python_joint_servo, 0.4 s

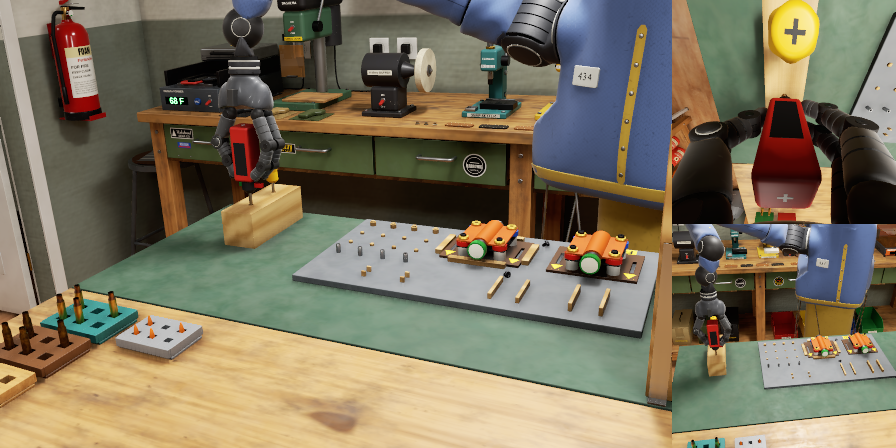R joints 130 50 -130 104 -69 19 27, 783 -390 144, 13 6 -99, -39 92 1, 36, tips 0 -29 177, 15 30 178, -15 30 178. Torso joints 634. Camera 1516 794 515, -59 -74 -34, -77 64 -6
arm.servo_j([2.275, 0.871, -2.263, 1.815, -1.213, 0.326, 0.478])
arm.gripper.move(0.036)
arm.move_thumb(0.000, -0.029, 0.177)
arm.move_index(0.015, 0.030, 0.178)
arm.move_middle(-0.015, 0.030, 0.178)
torso.move(0.634)

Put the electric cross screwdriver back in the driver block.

arm.servo_j([2.272, 0.873, -2.262, 1.816, -1.211, 0.323, 0.477])
arm.gripper.move(0.021)
arm.move_thumb(0.000, -0.007, 0.170)
arm.move_index(0.015, 0.014, 0.173)
arm.move_middle(-0.015, 0.012, 0.173)
